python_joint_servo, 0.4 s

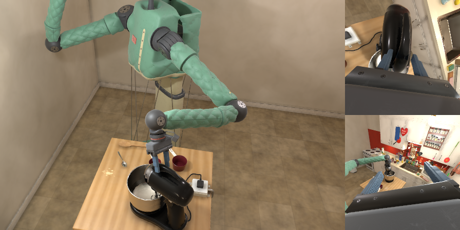R joints 66 24 -7 134 -90 77 -3, 513 -78 838, 26 96 -7, 90 -21 38, 110. L joints -26 70 39 112 -134 101 -77, 543 823 360, 15 49 -86, 96 14 24, 51. Torso joints 924. Camera 1029 1438 1309, -49 -59 -64, -80 60 6
right.servo_j([1.149, 0.412, -0.122, 2.332, -1.579, 1.351, -0.050])
right.gripper.move(0.110)
left.servo_j([-0.460, 1.223, 0.688, 1.960, -2.339, 1.757, -1.336])
left.gripper.move(0.051)
torso.move(0.924)

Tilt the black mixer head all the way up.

right.servo_j([1.150, 0.412, -0.121, 2.333, -1.579, 1.351, -0.049])
left.servo_j([-0.461, 1.221, 0.690, 1.962, -2.339, 1.758, -1.337])
left.gripper.move(0.000)
